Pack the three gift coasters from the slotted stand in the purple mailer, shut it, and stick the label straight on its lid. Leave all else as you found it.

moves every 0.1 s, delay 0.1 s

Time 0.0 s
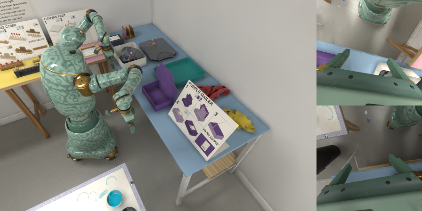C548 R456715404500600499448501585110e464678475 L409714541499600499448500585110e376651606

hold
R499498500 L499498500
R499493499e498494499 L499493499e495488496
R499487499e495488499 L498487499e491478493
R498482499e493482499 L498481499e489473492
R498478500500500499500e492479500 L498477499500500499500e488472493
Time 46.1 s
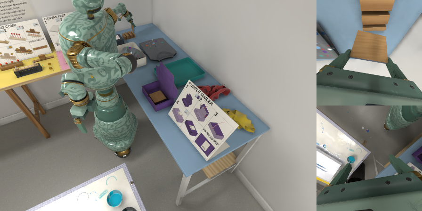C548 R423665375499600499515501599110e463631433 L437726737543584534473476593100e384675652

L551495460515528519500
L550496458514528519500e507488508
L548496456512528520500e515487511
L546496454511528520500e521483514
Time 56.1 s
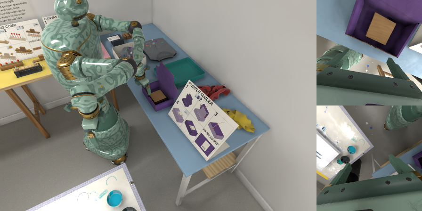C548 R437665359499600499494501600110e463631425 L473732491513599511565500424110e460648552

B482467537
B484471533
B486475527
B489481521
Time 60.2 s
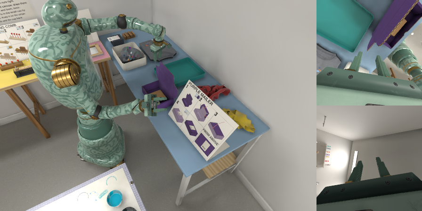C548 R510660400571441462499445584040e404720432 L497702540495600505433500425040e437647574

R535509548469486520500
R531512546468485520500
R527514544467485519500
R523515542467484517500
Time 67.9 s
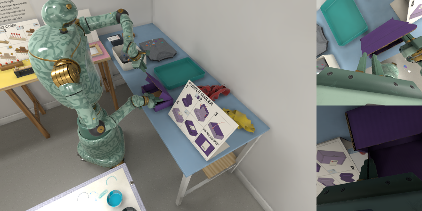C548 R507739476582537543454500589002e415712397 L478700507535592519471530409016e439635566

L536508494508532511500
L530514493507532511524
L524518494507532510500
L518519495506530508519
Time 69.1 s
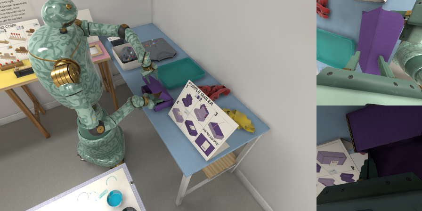C548 R507740476582537543454499589002e414713398 L490720500524596512415527455053e441655556

L506521504503500496500
L508518505504500494491
L509514506503499494500
L510510506503499494493
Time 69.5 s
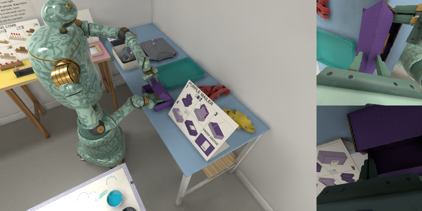C548 R507740475583538542455500589002e414713398 L492727501530594515416533456038e440660555

L509507506
L506505504502500497494
L503502503
R499501500501499502520 L499500501500500500504
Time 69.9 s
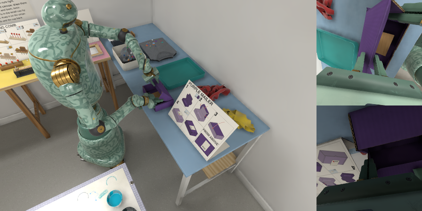C548 R507740475583538541455501589002e415713398 L495729502534592517418538457026e440662554

R498501499 L497497499498499503500
R495499498e502495492 L494496497498499505506
R487493494 L492499495498500505500
R478488488 L491505495
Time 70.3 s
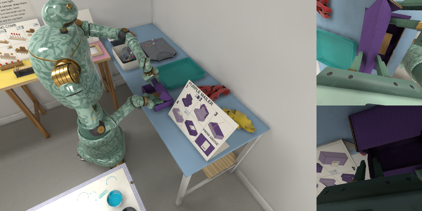C548 R506740475582539542455499589022e415712396 L493728502529594516417533456037e440661555

R472486481 L490512495500500499500
R472483476 L489517494502500495504
R476478473 L490523494504500493500
R481472471 L491525495504500493500
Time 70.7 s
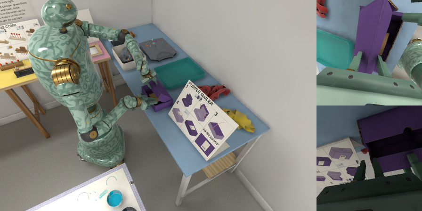C548 R494733467582539542454499589022e408709387 L489732500533593517418537456042e440663554

R490465471e497473464 L494524498503500494500
R497460473e505469466 L497521499503500495503
R502459478e509469471 L499519501
R503463483 L499516501
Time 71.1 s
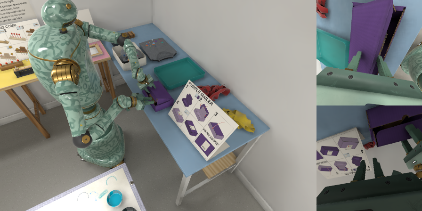C548 R490719455582539542454499589022e406699372 L487741498541589521421546459046e439668551

R502476490 L500510502
hold
L501503502
hold
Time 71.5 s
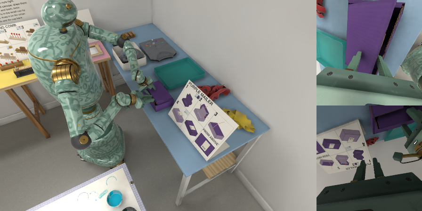C548 R491711451582539542455499589022e408691366 L487744498541589521421546459046e438670550

hold
hold
hold
L495503498496499506504
L489504495493499512530
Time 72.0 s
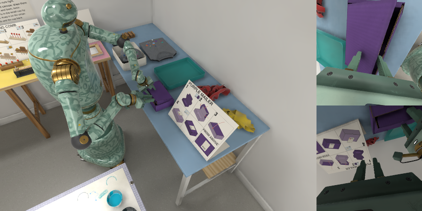C548 R491711451582539542455499589022e408691367 L487744498540589521421545459046e438670550

L487504494493500514500
L492502496494500512509
L494505497495500510500
L495509498495500507500
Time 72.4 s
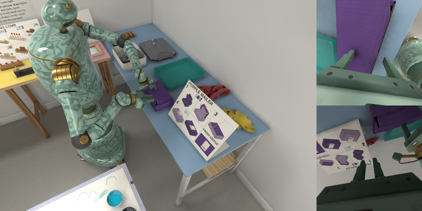C548 R491711452582539542455499589022e408691367 L483745496525596514415529455085e438671551

L496512498496500506500
L496513498497500505500
L497512499499500503500
L497511499
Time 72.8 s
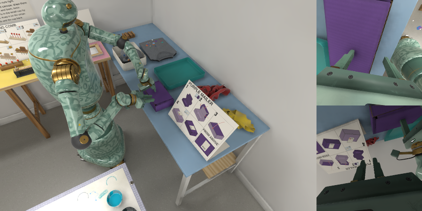C548 R491711452582539542455499589022e408691367 L482749496517598508413519454085e437673551

L498507499
hold
hold
R504502488500499500540 L498493499e503493503
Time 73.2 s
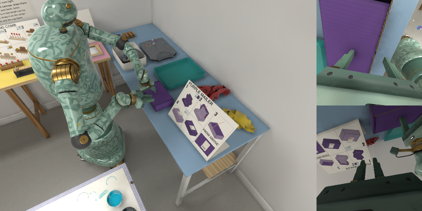C548 R491711452582539542455499589022e408691367 L482751496517598509413519454085e436674550

R508503477500499500540 L497479499
R509504471500500500540 L499463500
R508504472500500499540 L500457502499500500490
R508505472500500500539 L503461515497498495500
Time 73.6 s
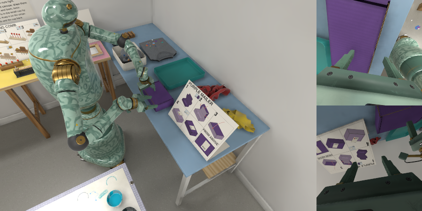C548 R493712444581539543454499589071e407685361 L481743495516598508413518454085e438669553

R509505472500500500500 L505469530494496489500
R509505473 L507476545491495483500
R508505473 L507479556489494479500
R508505472 L506482561489493478500
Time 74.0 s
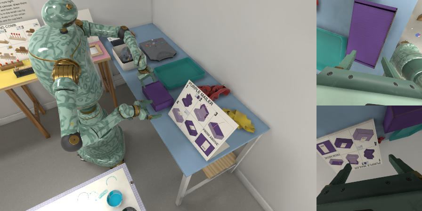C548 R497714432581539543454499589110e404677356 L483730506530595502418526449075e436663570

R508504474 L505483562489493479500
R505503483 L503484563490494479500
L500485564490494479500
L497486565491494480500
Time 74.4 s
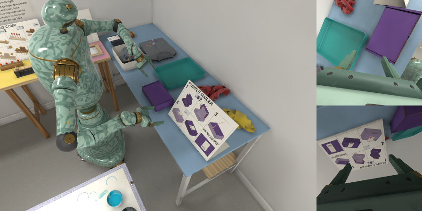C548 R500716422581539543454499589110e403673354 L486723531557582491434539436075e418664598

L495487565492494480500
L493488564494494481500
R500500499 L489488564495494482500
L485489564496494483500
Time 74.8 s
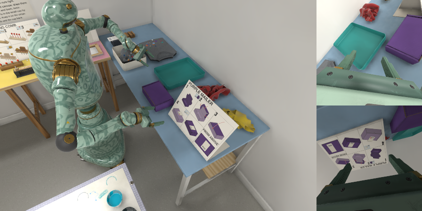C548 R500716422582539543454499589110e402673354 L484717558578562489452547426075e392664614

L481490563498495484500
L477491561500495486500
L473492560502495488500
L469494557503495490500
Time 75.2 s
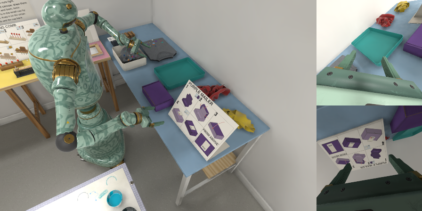C548 R500716422582539543454499589110e402673354 L476713587591542494471553421075e365658621

L466495555505496492500
L463497553506496494500
L460498550507496495500
L458499548508496497500
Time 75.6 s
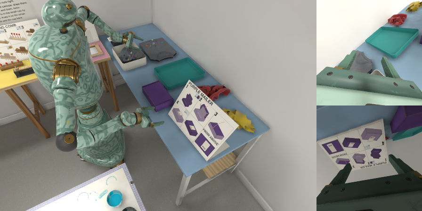C548 R500716422582539543454499589110e402673354 L463712607594533502480560423075e355649622

L456499546509497499500
L454500544509497500500
L452502542510497502500
L450503541510497504500
